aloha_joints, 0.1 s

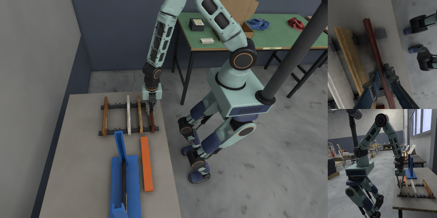R joints 23 44 19 124 -46 19 -51, 412 -35 52, 0 0 -100, -100 4 0, 13. Torso joints 366. Base. Camera 519 610 838, -17 -63 -76, -98 18 7
[0.393, 0.776, 0.338, 2.164, -0.811, 0.327, -0.895, 0.09, 0.366, 0.000, 0.000, 0.000]

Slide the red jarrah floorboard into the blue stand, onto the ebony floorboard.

[0.429, 0.736, 0.380, 2.180, -0.786, 0.360, -0.920, 0.00, 0.367, 0.000, 0.000, 0.000]
